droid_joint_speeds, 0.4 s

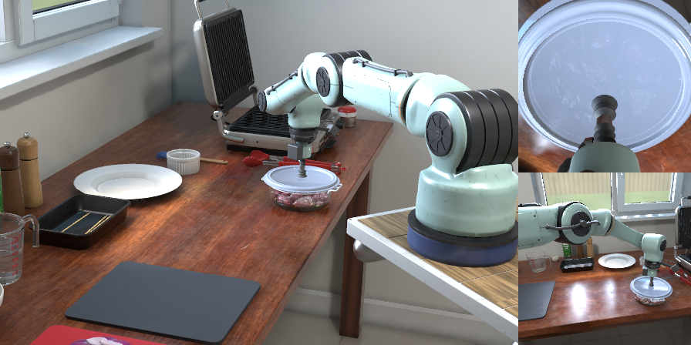R joints 96 86 -4 30 4 64 61, 107 -809 827, -1 0 -100, -37 93 0, 0. Camera 1138 898 1509, -45 -84 -32, -89 46 2

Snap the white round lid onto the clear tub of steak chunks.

[0.01, 0.07, 0.01, -0.07, -0.02, 0.00, 0.00, 1.00]
